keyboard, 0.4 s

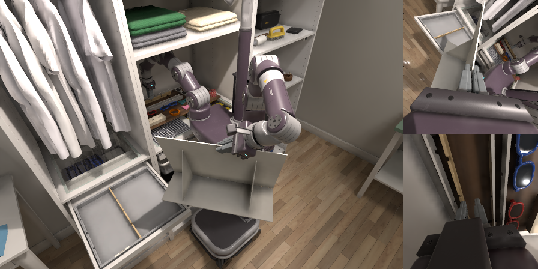R -395 824 1467, -3 100 4, 62 5 -78, 20. L 45 497 548, -63 65 42, 17 -41 90, 7. Base. Camera 959, -2 63 78, 100 4 0

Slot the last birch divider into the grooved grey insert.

R> a14 f36 w19 l1 L> a1 w1 x7
